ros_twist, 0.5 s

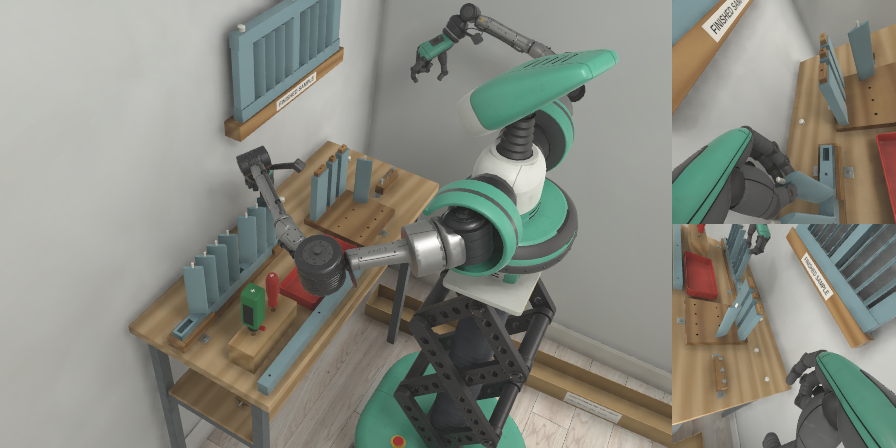R 401 -479 317, 0 0 -100, 70 71 0, 41, tips 16 9 116, 15 85 118, 6 43 74, -9 40 66, -21 39 59. L 562 136 206, -4 1 -100, -52 85 3, 5, tips 15 -37 124, 22 -57 124, 4 -57 123, -10 -40 67, -22 -39 60. Base. Camera -171 1174 1291, 33 -66 -68, -86 -50 6

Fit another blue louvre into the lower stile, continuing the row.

right_twist: {linear: {x: 0.000, y: 0.000, z: 0.000}, angular: {x: 0.00, y: 0.00, z: 0.00}}
right_gripper: {position: 0.040}
right_thumb: {thumb_x: 0.000, thumb_y: 0.000, thumb_z: 0.000}
right_index: {index_x: 0.000, index_y: 0.000, index_z: 0.000}
right_middle: {middle_x: 0.000, middle_y: 0.000, middle_z: 0.000}
right_ring: {ring_x: 0.000, ring_y: 0.000, ring_z: 0.000}
right_little: {little_x: 0.000, little_y: 0.000, little_z: 0.000}
left_twist: {linear: {x: 0.000, y: 0.000, z: -0.002}, angular: {x: 0.00, y: -0.01, z: 0.02}}
left_gripper: {position: 0.000}
left_thumb: {thumb_x: -0.001, thumb_y: 0.007, thumb_z: 0.002}
left_index: {index_x: 0.001, index_y: -0.003, index_z: 0.000}
left_middle: {middle_x: 0.000, middle_y: -0.003, middle_z: 0.001}
left_ring: {ring_x: 0.000, ring_y: 0.000, ring_z: 0.000}
left_little: {little_x: 0.000, little_y: 0.000, little_z: 0.000}
cmd_vel: {linear: {x: 0.000, y: 0.000}, angular: {z: 0.000}}
